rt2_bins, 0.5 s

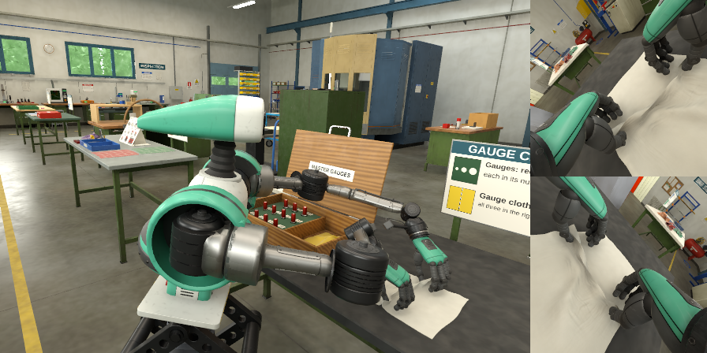R 524 64 15, 3 0 -100, 91 -41 2, 21, tips 15 29 123, 21 64 125, 4 66 125, -12 59 122, -28 62 109. L 654 160 15, 3 -7 -100, -36 93 -8, 31, tips 11 -29 122, 21 -74 125, 4 -75 125, -13 -75 122, -28 -77 109. Base. Camera 193 -771 573, -4 97 -25, 100 5 3

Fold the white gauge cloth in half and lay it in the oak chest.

0 128 128 128 128 128 128 196 128 128 128 128 128 128 128 128 128 128 128 128 128 128 128 128 128 128 128 128 128 168 131 136 131 128 128 128 128 128 128 128 128 128 128 128 128 128 128 128
